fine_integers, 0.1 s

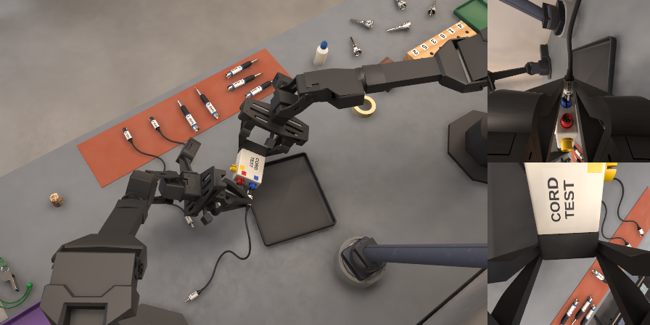R 316 72 100, 13 40 -91, 63 67 38, 58. L 213 159 115, -43 -80 -42, 17 39 -91, 11. Camera -51 368 936, 37 -27 -89, -52 -85 5
31566,7249,10017,-10745,-28529,-6613,5754,21330,15869,11455,-5495,-23738,15032,1073

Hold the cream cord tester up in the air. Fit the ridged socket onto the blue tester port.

31562,7244,10009,-10763,-28534,-6599,5285,21324,15876,11437,-5506,-23760,15009,73
